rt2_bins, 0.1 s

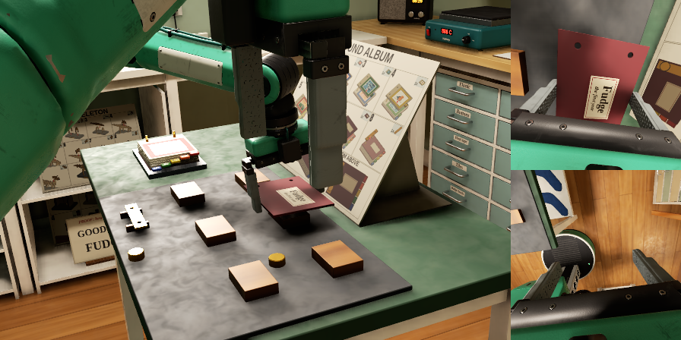R 411 -374 332, 0 0 -100, 0 -100 0, 110. L 641 109 55, 10 0 -99, 99 -3 10, 108. Camera 234 -752 474, 35 86 -36, 92 -40 -6

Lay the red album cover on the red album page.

0 128 128 128 128 128 128 0 124 144 134 125 128 128 26
